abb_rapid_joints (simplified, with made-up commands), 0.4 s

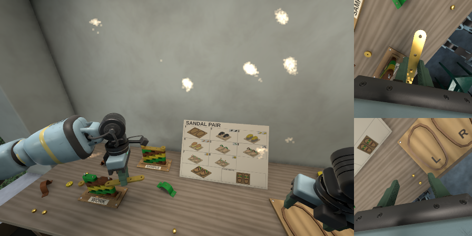R joints 135 64 -106 131 -96 88 97, 425 -299 180, 23 -13 -96, -52 -86 -1, 66. L joints 109 52 -78 110 -84 100 -10, 453 252 164, -10 -4 -99, -92 -37 11, 21. Torso joints 427. Base. Camera 194 15 549, 89 15 -43, 16 -99 0
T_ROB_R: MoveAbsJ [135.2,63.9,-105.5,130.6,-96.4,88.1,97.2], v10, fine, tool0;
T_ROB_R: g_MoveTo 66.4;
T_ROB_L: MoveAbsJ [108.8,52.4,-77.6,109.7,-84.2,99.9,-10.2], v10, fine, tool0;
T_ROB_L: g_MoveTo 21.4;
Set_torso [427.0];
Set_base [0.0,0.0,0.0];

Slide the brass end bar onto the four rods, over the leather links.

T_ROB_R: MoveAbsJ [135.3,63.9,-105.5,130.6,-96.3,88.2,97.2], v10, fine, tool0;
T_ROB_L: MoveAbsJ [107.5,63.3,-76.1,105.5,-84.9,104.5,-45.4], v300, fine, tool0;
T_ROB_L: g_MoveTo 0.1;
Set_base [-0.1,0.0,0.0];
